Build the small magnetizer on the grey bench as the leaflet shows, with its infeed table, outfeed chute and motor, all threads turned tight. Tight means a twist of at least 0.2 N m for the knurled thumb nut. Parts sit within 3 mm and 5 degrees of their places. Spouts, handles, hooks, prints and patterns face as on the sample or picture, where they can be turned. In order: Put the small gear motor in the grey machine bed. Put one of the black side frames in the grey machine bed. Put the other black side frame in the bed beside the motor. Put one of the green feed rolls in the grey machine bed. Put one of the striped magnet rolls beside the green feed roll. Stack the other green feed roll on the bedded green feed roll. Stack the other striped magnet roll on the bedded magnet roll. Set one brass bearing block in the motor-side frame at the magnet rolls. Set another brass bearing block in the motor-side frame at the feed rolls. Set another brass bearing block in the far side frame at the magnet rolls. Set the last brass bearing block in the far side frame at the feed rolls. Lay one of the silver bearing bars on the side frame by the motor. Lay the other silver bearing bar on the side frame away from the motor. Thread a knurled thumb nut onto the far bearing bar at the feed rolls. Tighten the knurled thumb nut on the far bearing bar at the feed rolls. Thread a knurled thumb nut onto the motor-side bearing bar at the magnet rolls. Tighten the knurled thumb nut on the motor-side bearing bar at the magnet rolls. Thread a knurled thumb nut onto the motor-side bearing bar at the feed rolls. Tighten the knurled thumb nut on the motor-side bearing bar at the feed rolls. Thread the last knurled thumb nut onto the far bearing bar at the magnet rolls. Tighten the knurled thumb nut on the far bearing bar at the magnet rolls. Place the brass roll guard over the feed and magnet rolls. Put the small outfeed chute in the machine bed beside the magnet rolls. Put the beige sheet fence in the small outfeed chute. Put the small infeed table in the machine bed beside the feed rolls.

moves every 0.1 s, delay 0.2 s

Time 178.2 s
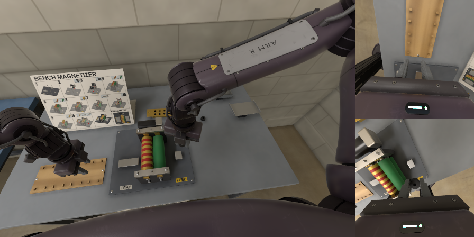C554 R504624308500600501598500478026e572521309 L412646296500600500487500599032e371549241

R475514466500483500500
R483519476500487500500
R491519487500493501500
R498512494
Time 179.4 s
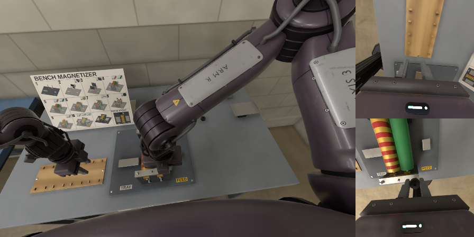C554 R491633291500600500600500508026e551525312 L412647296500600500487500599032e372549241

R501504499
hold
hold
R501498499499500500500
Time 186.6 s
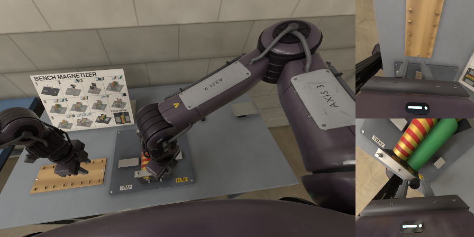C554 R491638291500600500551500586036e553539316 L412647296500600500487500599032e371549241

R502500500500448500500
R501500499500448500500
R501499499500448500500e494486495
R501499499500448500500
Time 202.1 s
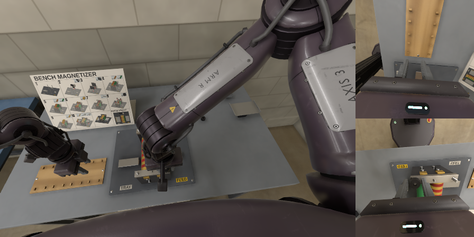C554 R491638291501600500403501476036e546522310 L412646296500600500487500599032e372549241

R501500500500449501500
R501499499500449501500
R501499499500450500500
R502499499500450500500e489487489
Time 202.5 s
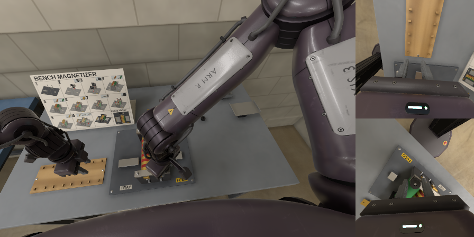C554 R491638291501600500439500421036e542516306 L412646296500600500487500599032e371549241

R501499499499449500500
R501500499500449500500
R501500499500450500500e494494494
R502499499500450500500e498498498
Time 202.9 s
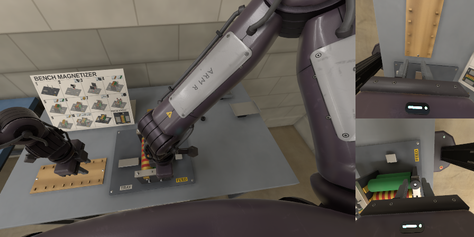C554 R491638291501600500522500402036e538511302 L412647296500600500487500599032e372549241

R501499499499453500500e503503504
R501500499499471500500
R501500499500490500500
hold
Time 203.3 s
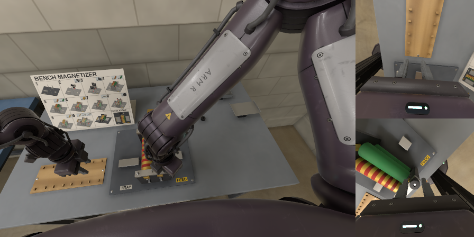C554 R491638291501600500577500437036e537509301 L412647296500600500487500599032e372549241

R501499499500500500464
hold
hold
hold
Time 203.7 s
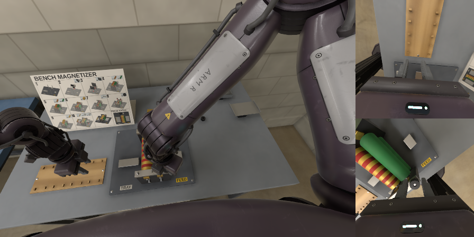C554 R491639291501600500587499451036e537510301 L412647296500600500487500599032e372549241

hold
hold
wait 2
R501500499500523501500
R501500499501546501500
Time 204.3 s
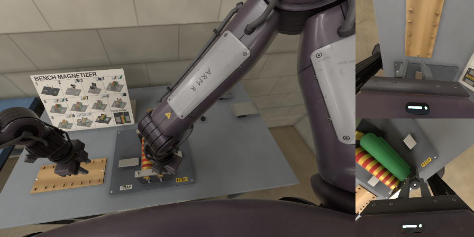C554 R491639291501600500587499451025e537510301 L412647296500600500487500599032e372549241

R501500499501554500500
R501500499501554500500
R501500500501554500500
R501500500501554500500
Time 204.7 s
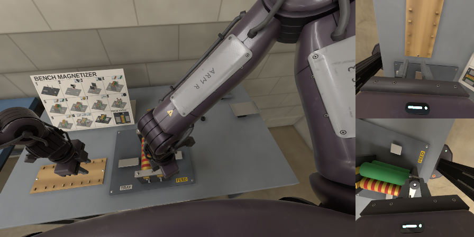C554 R491639291501600499539499408025e541514305 L412647296500600500487500599032e371549241

R501499500501554500500e507513508
R501499501501554500500
R501499501501554500500
R501499501501555499500
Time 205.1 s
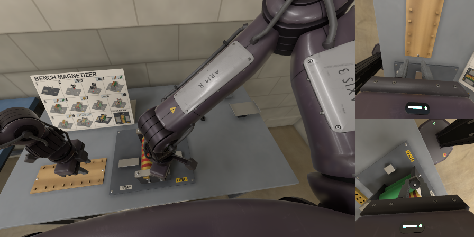C554 R491639291500600499460499408025e545521310 L412647296500600500487500599032e372549241

R501499501501555499500e503513505
R501499502501554499500
R501499502501554499500
R502499502501555499500e503513504
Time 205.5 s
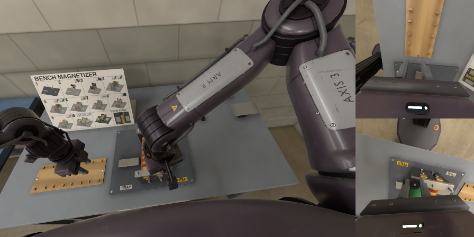C554 R491639291500600499405500468025e549527313 L412647296500600500487500599032e372549242

R502499502501555499500
R502499502501555499500
R503499502501555499500
R503499501500555499500e502511502
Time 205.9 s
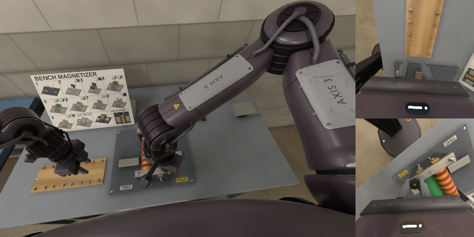C554 R491639291499600499408500538025e552533315 L412647296500600500487500599032e372549242

R503499501500556499500
R502499500500556499500e500504501
R500499499500556500500e496499499
R498499500501552500500
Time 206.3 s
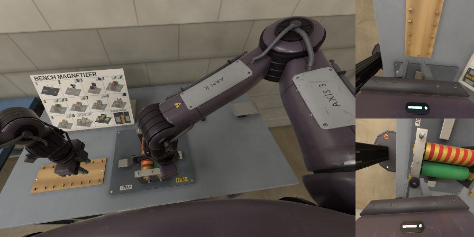C554 R492638291500600500475500597026e554539316 L412646296500600500487500599032e371549241

R498499501500534500500
R500499501500513500500
hold
hold
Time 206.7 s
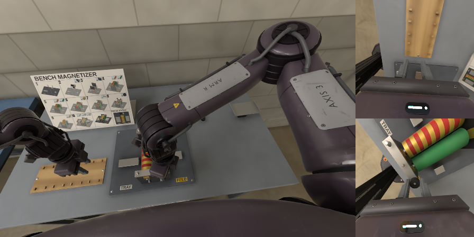C554 R491639291501600499533500594026e554541317 L412647296500600500487500599032e372549242

R501499501501500501511
hold
hold
R501499500500500500500
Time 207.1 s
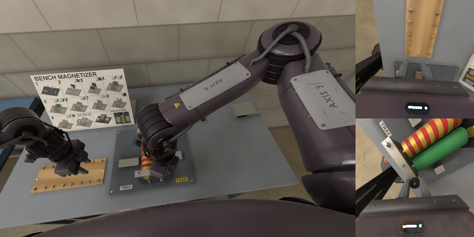C554 R491639291501600499534500594025e554541317 L412647296500600500487500599032e372549242

R501498498
R500491498e498491498
R501483498e500480496
R505475499500501500500e506473494
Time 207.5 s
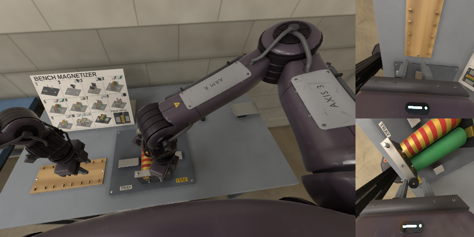C554 R491638291501600500534500594036e554540316 L412647296500600500487500599032e371549241

R511472500500502500500e516476495
R524477501500505500500e529485496
R538486502500508500500e542493496
R545497503500510501500e546499493
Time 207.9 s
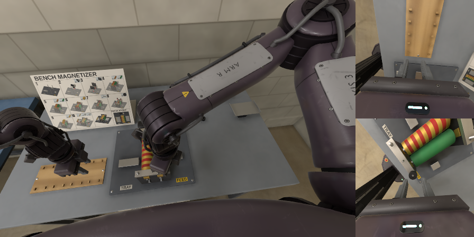C554 R495627292500600500537500593036e557530314 L412647296500600500487500599032e372549241

R547507503500510500500
R545512502500509500500
R541514502500509500500
R532512502500507500500
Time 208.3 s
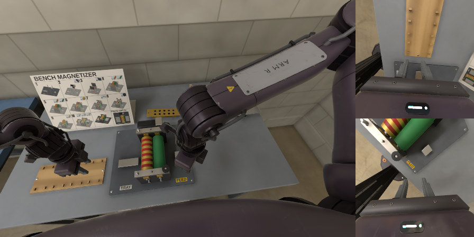C554 R511627293500600500548500588036e576529311 L412647296500600500487500599032e371549241

R523508501500505499500
R512503500
hold
hold
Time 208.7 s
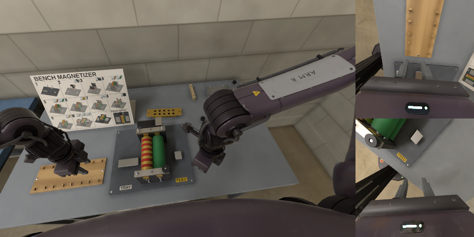C554 R525632294500600500558500582036e591534307 L412647296500600500487500599032e371549241

hold
R501500499
B501501497
B504505488
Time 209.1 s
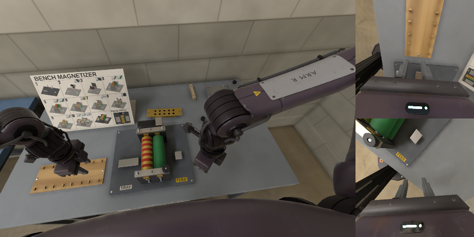C554 R526632294500600500558500582036e592534306 L412647296500600500487500599032e371549241

B509510474
B514514461
B519518450
B523522441
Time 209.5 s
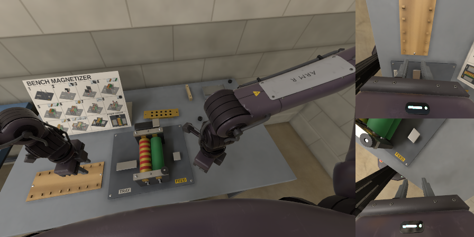C554 R526632295500600500558500582036e591534307 L411646296500600501487499599032e370549242

B525525433
B526526429
B527526427
B527525427
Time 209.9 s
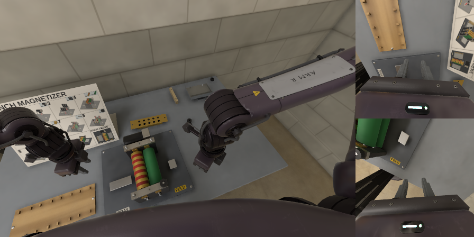C554 R526632294501600500558500582036e591534308 L412647296500600500487500599032e373549237

B526524431
B524522437
B520520445
B516516455
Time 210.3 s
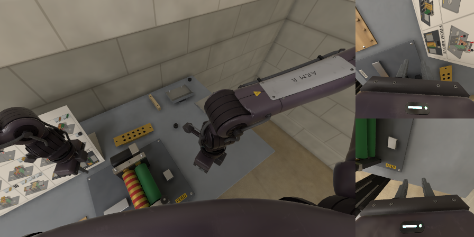C554 R526632294501600500558500582036e593534306 L412647296500600500487500599032e372549241

B512512467
B507507480
hold
hold
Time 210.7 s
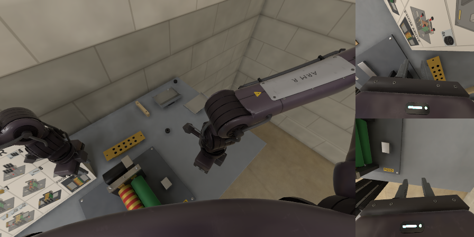C554 R526632294501600500558500582036e593534306 L412647295500600500487500599032e372549240

hold
hold
hold
hold
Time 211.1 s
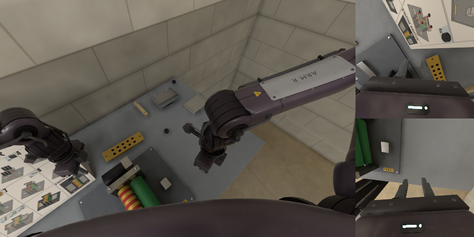C554 R526632294500600500558500582036e592534307 L412646296500600500487500599032e371549241

hold
hold
L501499499500497500500
L501499499500479500500
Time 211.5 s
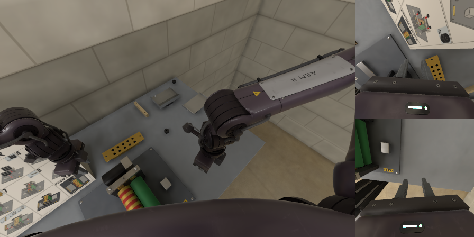C554 R526632294501600500558500582036e592534306 L412647296500600500487500599032e371549241

L501499499500460500500
L501499499500451500500
L501499499500450500500
L501499499500450500500
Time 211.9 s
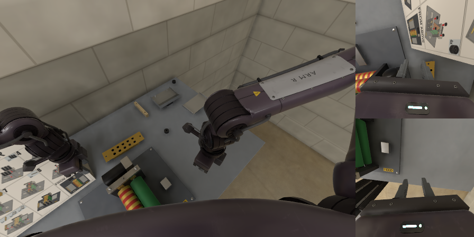C554 R526632294500600500558500582036e592534306 L412647296500600500448500586032e371550241

L501499499500449500500e501499502
L501499500500450500500
L501499500500450500500
L501500499500450501500
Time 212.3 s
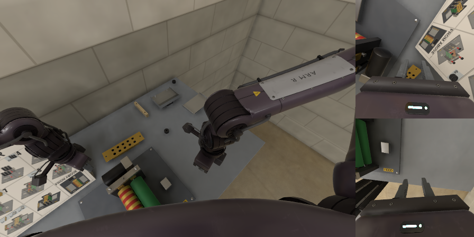C554 R526632294500600500558500582036e592534306 L412647296501600500403500525032e371550241

L501499499500450501500
Re500501500 L501499499500450500500e500498502
L501499498500449500500
L501499499500450500500
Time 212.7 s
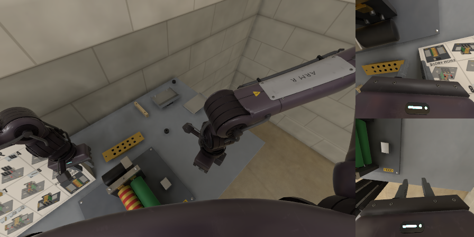C554 R526632294501600500558500582036e592534306 L412647296500600500413500452032e371551241

L501499499500450500500
L501499499500450500500
L501499499500449500500
L501499499500450500500e501498503
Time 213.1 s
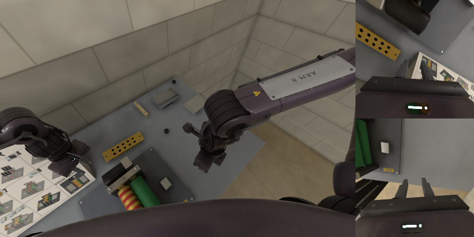C554 R526632294500600500558500582036e592534306 L412647296500600500471500404032e371551240

L501499499500450500500
L501499499500450500500
L501500499500450500500
L501499499500450500500
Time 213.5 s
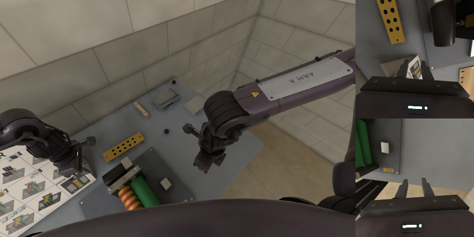C554 R526633294501600500558500582036e592535307 L412648296500600500545500411032e371552240

L501498500500453500506
L501495504500470500500
Re500500499 L500492511500489500500e502494512
L500496525500496500500
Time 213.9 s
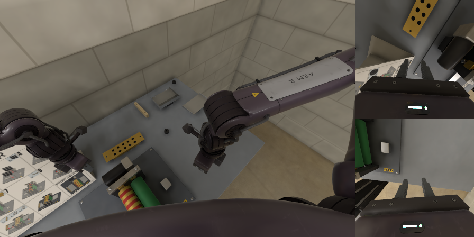C554 R526633294501600500558500582036e592535307 L412647296500600500592500461032e371553240

L498501538500496500500
L496507544500495500500
L493511543500493500500
L488513535500489500500
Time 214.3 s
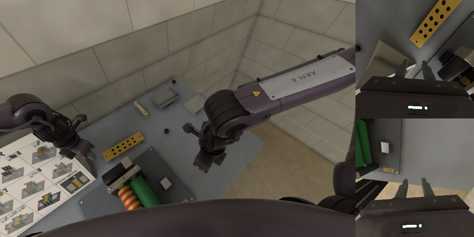C554 R526632294501600500558500582036e592534307 L411646307500600500595500469038e373550250

L483513527501485501500e511501522
L481512520501482501500e509503517
L480511517501482500500
L481510515500482500500
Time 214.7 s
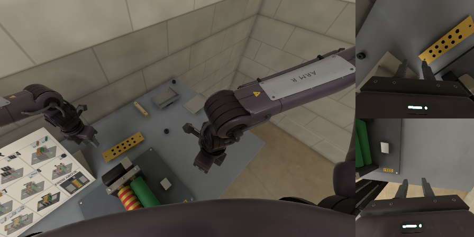C554 R526632294501600500558500582036e592534306 L405652324500600500599500488038e378551262

L482509514500482500500
L482508513501482500500
L481507513501482501500
L481507512500481501500
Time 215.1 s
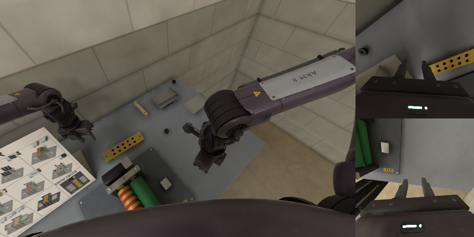C554 R526632294501600500558500582036e592534306 L396657331501600500599500516038e380554266

L481508511500481500500
L478508510500482500500
L476507508500483500500
L471505503501484501500
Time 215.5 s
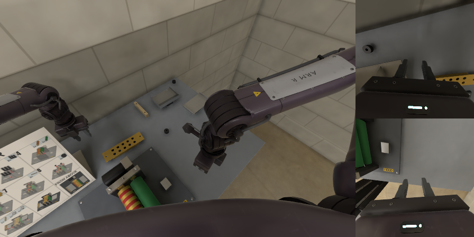C554 R526632294500600500558500582036e592534306 L387661337500600500590500544038e382557270

L467504497501486501500e503502503
L460501487500491500500
L457499478500497500500
L456499471
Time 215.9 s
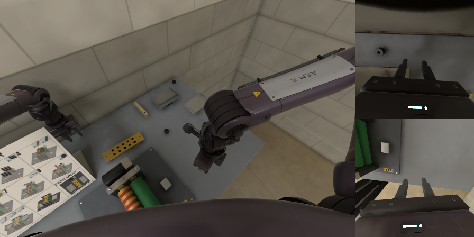C554 R526632294500600500558500582036e592534306 L373664337500600500578500563038e384560272

L460498470
L468498477
L478499485
L490499493
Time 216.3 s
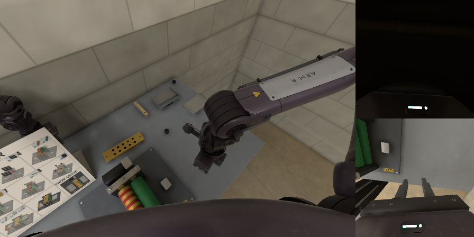C554 R526632294501600500558500582036e592534306 L356664327500600500577500564038e380559265

hold
L501498499
hold
L502499498
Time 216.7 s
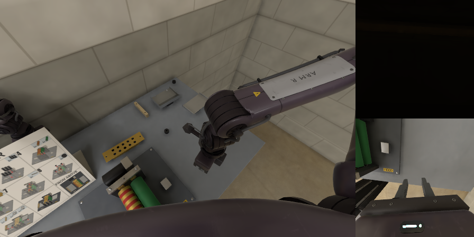C554 R526632294500600500558500582036e592534306 L350664324500600500577500564038e379560264

L504504499
L506509499
L506515499
L505519499
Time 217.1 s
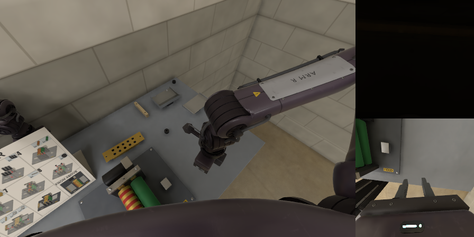C554 R526632294501600500558500582036e592534306 L350665324500600500577500564038e379560264

L504516499
L502511499
hold
L501500499
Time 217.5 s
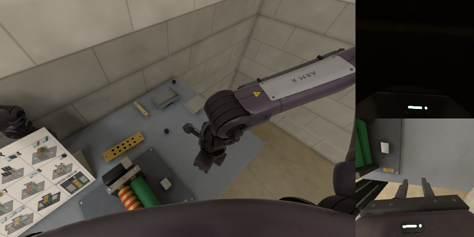C554 R526632294501600500558500582036e592534306 L352673324500600500577500564038e381564266

hold
L502499499500499500497
hold
hold
hold
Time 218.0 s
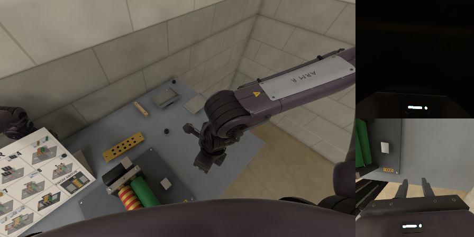C554 R526632294500600500558500582036e592534306 L352674324500600500577500564038e382565266

hold
L501498498500500501497
hold
L501498499500500500497
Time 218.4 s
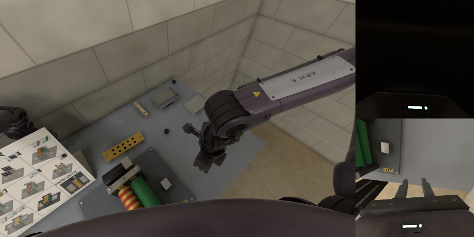C554 R526632294501600500558500582036e592534306 L352674324500600500576500564032e382565266

hold
L502499499500500500497
hold
L501499499501500500497
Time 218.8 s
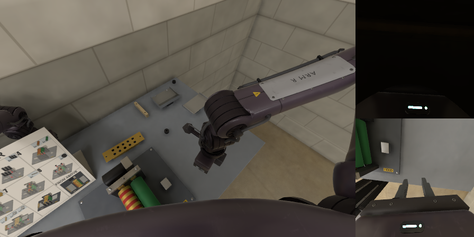C554 R526632294501600500558500582036e592534306 L352674324500600500576500564026e382565266

hold
L501499498500500500497
hold
L502499499500500500497
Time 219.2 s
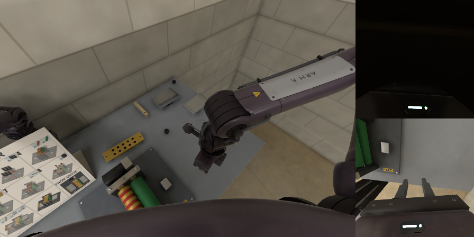C554 R526632294501600500558500582036e592534306 L352674324500600500576500564026e381565266

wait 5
L503498499
hold
hold
hold
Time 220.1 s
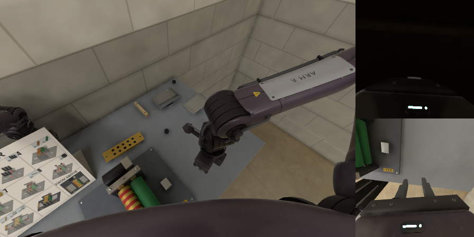C554 R526632294501600500558500582036e592534306 L352674324500600500577500564026e381565266

R511500503500504500500 L502490498
R522499508500508500500 L503482500
R536499513500512501500 L512482507e501489504
R544499517501515501500 L524485516
R539500515501514500500 L535487524
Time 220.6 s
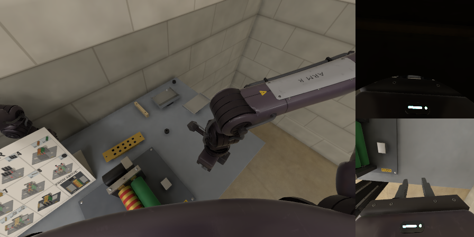C554 R531632296501600500563500578036e598535303 L353670324500600500576500565026e380563264

R527500510500510500500 L541489528
R513500505500505500500 L542490523500501500500
L543489514500502500500
L544487501500505500500
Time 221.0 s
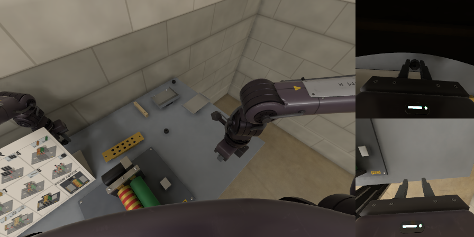C554 R545632302499600500577501564036e613539290 L365665334500600500577500564026e382560270

R500499498 L547485491500509500500e496489496
L548483485500513500500
L549483481500514500500
L547483477499514499500
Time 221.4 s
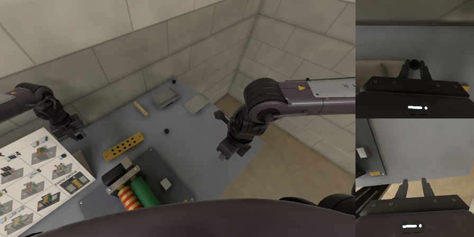C554 R547632302500600500577500563036e615539288 L386659336499600500581500558026e382557269

L544483474499515499500
L542483470500515500500
L540484467500515500500
L537485468499514499500
